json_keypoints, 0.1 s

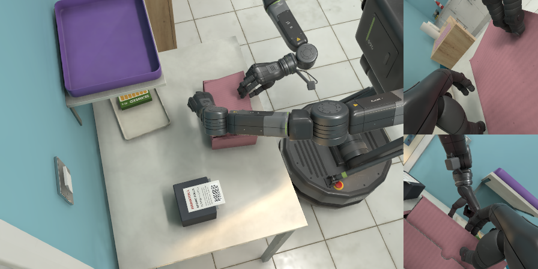R 502 -33 115, 64 7 -77, 76 9 64, 29, tips 15 25 124, 23 70 125, 6 69 124, -10 41 60, -21 40 54. L 659 -26 75, 16 -16 -97, 7 99 -15, 57, tips 15 -10 124, 23 -83 125, 6 -83 125, -10 -40 66, -21 -39 60. Base. Camera 809 612 1249, -10 -43 -90, -97 25 -2
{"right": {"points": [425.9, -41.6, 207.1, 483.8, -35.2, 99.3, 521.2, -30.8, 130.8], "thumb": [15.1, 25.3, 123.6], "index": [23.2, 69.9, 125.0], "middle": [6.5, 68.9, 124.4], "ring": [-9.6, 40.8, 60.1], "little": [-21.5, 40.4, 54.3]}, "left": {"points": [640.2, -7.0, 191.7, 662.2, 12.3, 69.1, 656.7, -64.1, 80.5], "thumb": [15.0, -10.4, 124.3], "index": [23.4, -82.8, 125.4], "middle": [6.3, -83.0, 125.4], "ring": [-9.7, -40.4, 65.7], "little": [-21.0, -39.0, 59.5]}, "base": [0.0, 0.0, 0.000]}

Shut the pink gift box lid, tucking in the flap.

{"right": {"points": [437.6, -39.6, 209.5, 482.4, -34.9, 96.2, 518.4, -30.6, 118.6], "thumb": [14.6, 29.2, 122.8], "index": [23.4, 67.0, 124.9], "middle": [6.5, 66.9, 123.9], "ring": [-9.7, 41.1, 59.3], "little": [-21.3, 40.7, 53.6]}, "left": {"points": [639.0, 5.0, 213.5, 660.8, 12.6, 92.4, 659.1, -43.0, 101.7], "thumb": [15.0, -22.1, 124.3], "index": [23.4, -71.5, 125.4], "middle": [6.3, -71.7, 125.4], "little": [-21.6, -39.0, 59.6]}}
